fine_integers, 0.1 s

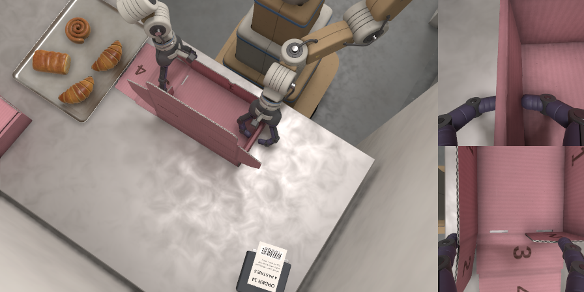R 425 -145 79, 11 24 -96, 99 -5 10, 126, tips 0 -75 146, 0 72 147. L 465 135 18, 55 6 -84, 2 -100 -5, 23, tips 0 20 130, 0 -20 130. Base. Camera 780 220 1360, -18 -12 -98, -53 85 -1
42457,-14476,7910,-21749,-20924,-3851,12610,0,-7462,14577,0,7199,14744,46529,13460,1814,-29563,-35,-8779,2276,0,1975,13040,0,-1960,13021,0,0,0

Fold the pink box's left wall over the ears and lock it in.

42501,-14532,7905,-21698,-20863,-3627,11388,0,-7435,14606,0,6136,15084,46545,13480,1782,-29563,-35,-8773,2197,0,1975,12939,0,-1967,13026,-13,2,2
